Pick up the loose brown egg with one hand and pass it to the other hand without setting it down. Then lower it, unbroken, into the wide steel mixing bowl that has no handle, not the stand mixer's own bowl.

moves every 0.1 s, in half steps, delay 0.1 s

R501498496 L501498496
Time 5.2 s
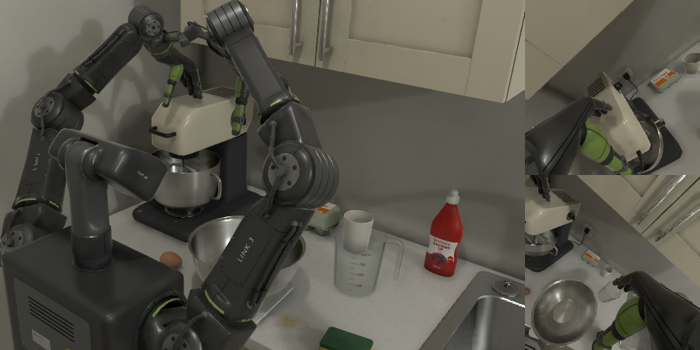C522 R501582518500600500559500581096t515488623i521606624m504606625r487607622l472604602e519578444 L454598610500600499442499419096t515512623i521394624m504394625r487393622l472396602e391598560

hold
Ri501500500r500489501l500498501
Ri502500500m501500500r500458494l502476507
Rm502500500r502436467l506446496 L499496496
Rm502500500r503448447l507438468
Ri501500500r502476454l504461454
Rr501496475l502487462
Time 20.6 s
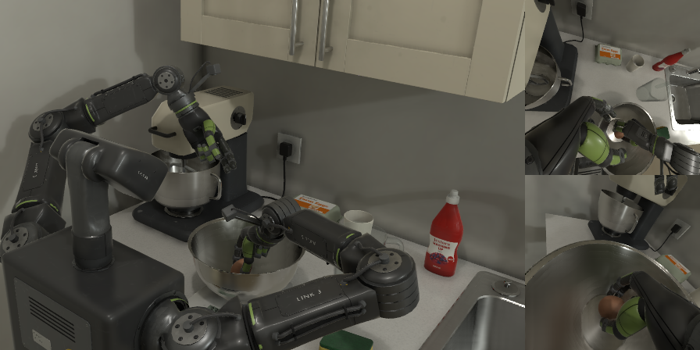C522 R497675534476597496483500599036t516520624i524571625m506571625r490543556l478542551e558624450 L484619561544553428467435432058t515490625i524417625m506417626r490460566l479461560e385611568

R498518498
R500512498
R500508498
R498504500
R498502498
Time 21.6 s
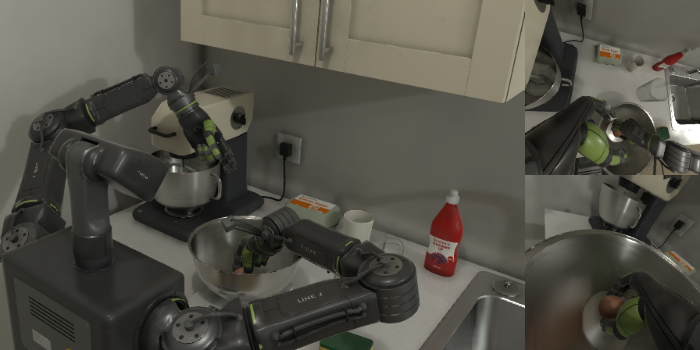C522 R497680535476597496484500599036t516520624i524571625m506571625r490543556l478542551e559627450 L484619561544553428467435432058t515490625i524417625m506417626r490460566l479461560e385611568

Rt500498500i500502500m500502500
Rt500496500i500504500m500504500
Rt500490499i500512500m500513499r500499502l500499501
Rt500492500r501496504l501497503 L498498498
Rt500495500m500508500r500499505l501498505
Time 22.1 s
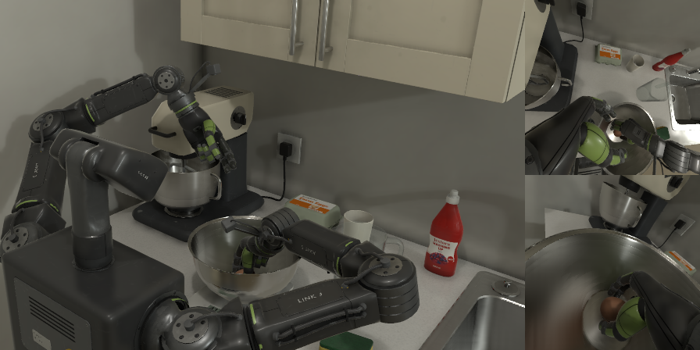C522 R497680534476597496483500599051t515513624i524579625m506579625r490543556l478541551e559627450 L484619561544553428467435432058t515490625i524417625m506417626r490460566l479461560e385611568

Rm500502500r500499503
Rr500500506l500500502
Rl500501503
R500494500r500499505
R498488500r500500502l500500503
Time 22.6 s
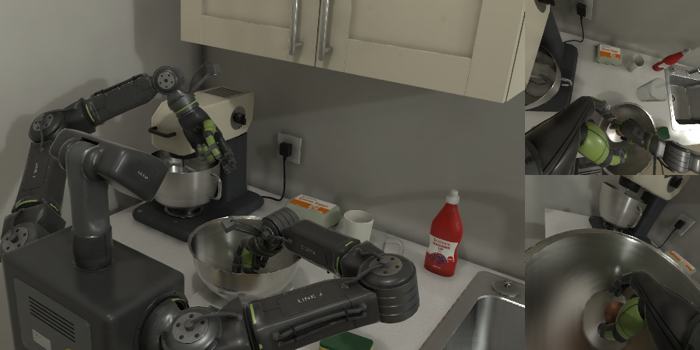C522 R497680534476597496483500599059t515510625i524583625m506584625r490540564l478540557e559627450 L484619561544553428467435432058t515490625i524417625m506417626r490460566l479461560e385611568

R498468498
R499438496
R497412493
R494398491e485456491
R488390486l501500501e483452491
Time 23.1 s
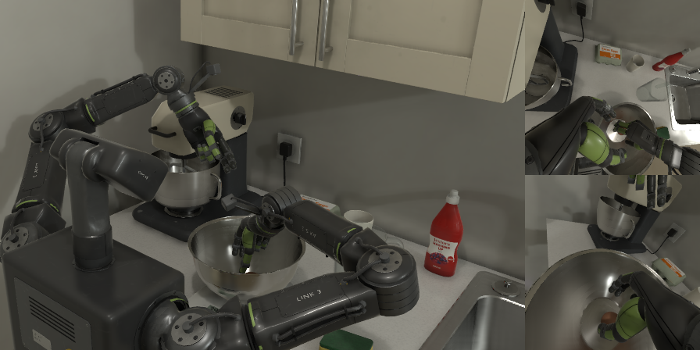C522 R497665534476597496484500599058t515510625i524583625m506584625r490540566l478539559e558623449 L484619561544553428467435432058t515490625i524417625m506417626r490460566l479461560e385611568

R485390479e483456491
R483398473e481458491
R475408467
R476428465
R481454472
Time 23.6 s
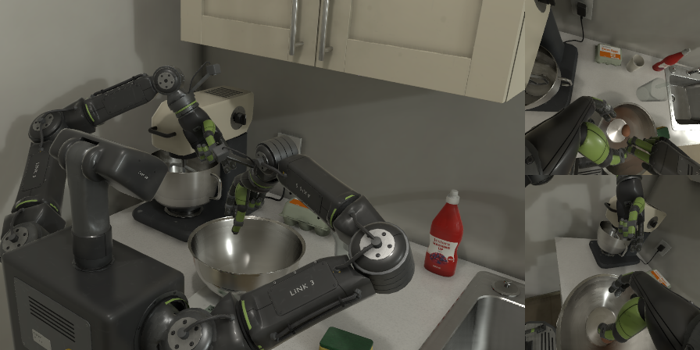C522 R492638527476597497484499599058t515510625i524583625m506584625r490540566l479539560e553611446 L484619561544553428467435432058t515490625i524417625m506417626r490460566l479461560e385611568

R489478482498500500500
R495492491
hold
hold
hold
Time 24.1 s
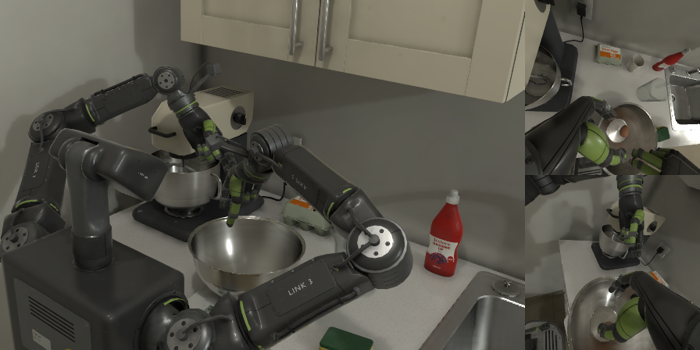C522 R490633524476597496484500599058t515510625i524583625m506584625r490540566l479539560e552608444 L484619561544553428467435432058t515490625i524417625m506417626r490460566l479461560e385611568

hold
hold
hold
hold
hold
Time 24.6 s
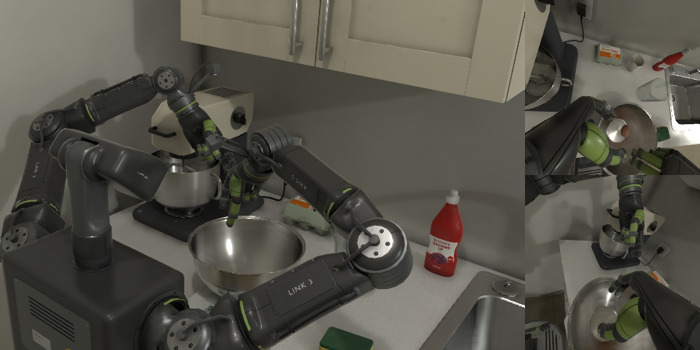C522 R490633524476597496484500599058t515510625i524583625m506584625r490540566l479539560e552608444 L484619561544553428467435432058t515490625i524417625m506417626r490460566l479461560e385611568

hold
hold
hold
hold
hold
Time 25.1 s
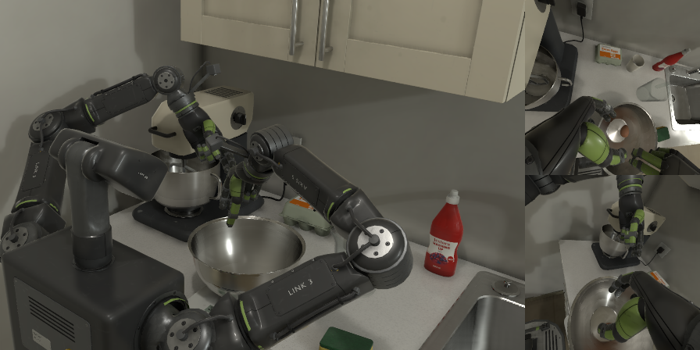C522 R490633524476597496484500599058t515510625i524583625m506584625r490540566l479539560e552608444 L484619561544553428467435432058t515490625i524417625m506417626r490460566l479461560e385611568

hold
hold
hold
hold
hold
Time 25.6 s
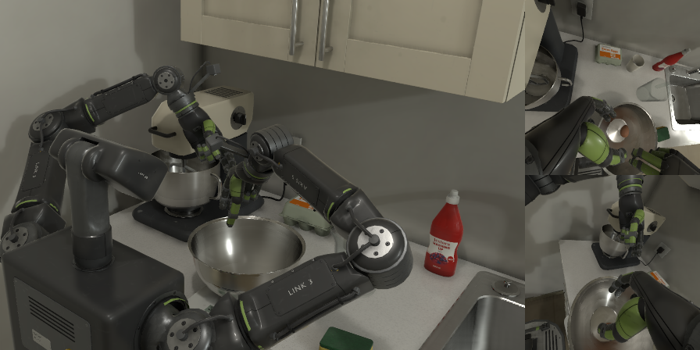C522 R490633524476597496484500599058t515510625i524583625m506584625r490540566l479539560e552608444 L484619561544553428467435432058t515490625i524417625m506417626r490460566l479461560e385611568

hold
hold
hold
hold
hold
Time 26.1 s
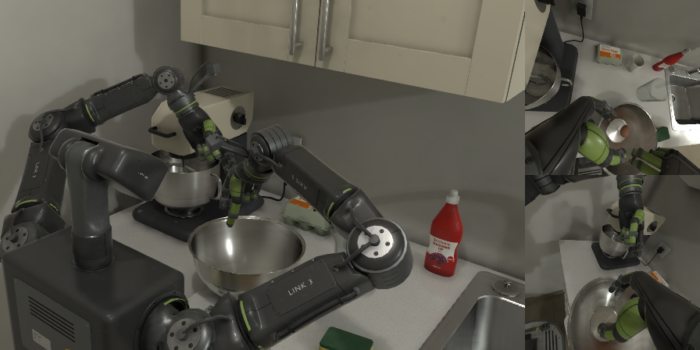C522 R490633524476597496484500599058t515510625i524583625m506584625r490540566l479539560e552608444 L484619561544553428467435432058t515490625i524417625m506417626r490460566l479461560e385611568

done
